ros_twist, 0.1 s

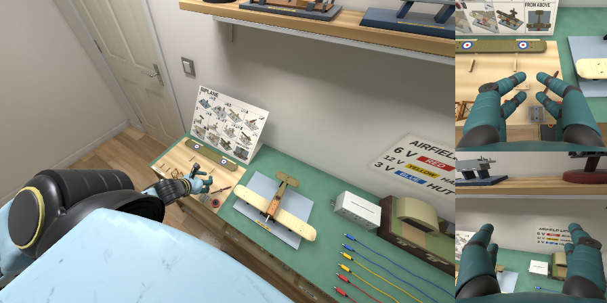R 443 -305 589, 94 18 -29, 17 -98 -5, 112, tips 19 -66 131, 19 66 131, -19 66 131, -19 -66 131. L 337 300 111, 71 -3 -70, -4 -100 1, 15, tips 19 15 131, 19 -15 131, -19 -15 131, -19 16 131. Base. Head 33 52. Camera 114 41 729, 52 34 -79, 54 -84 0

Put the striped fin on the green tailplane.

right_twist: {linear: {x: -0.001, y: 0.003, z: 0.001}, angular: {x: 0.00, y: 0.00, z: 0.00}}
right_gripper: {position: 0.112}
right_thumb: {thumb_x: 0.000, thumb_y: 0.000, thumb_z: 0.000}
right_index: {index_x: 0.000, index_y: 0.000, index_z: 0.000}
right_middle: {middle_x: 0.000, middle_y: 0.000, middle_z: 0.000}
right_ring: {ring_x: 0.000, ring_y: 0.000, ring_z: 0.000}
left_twist: {linear: {x: -0.043, y: 0.115, z: -0.047}, angular: {x: 0.00, y: 0.00, z: 0.00}}
left_gripper: {position: 0.015}
left_thumb: {thumb_x: 0.000, thumb_y: 0.000, thumb_z: 0.000}
left_index: {index_x: 0.000, index_y: 0.000, index_z: 0.000}
left_middle: {middle_x: 0.000, middle_y: 0.000, middle_z: 0.000}
left_ring: {ring_x: 0.000, ring_y: 0.000, ring_z: 0.000}
cmd_vel: {linear: {x: 0.000, y: 0.000}, angular: {z: 0.00}}
head: {pan: 0.00, tilt: 0.00}
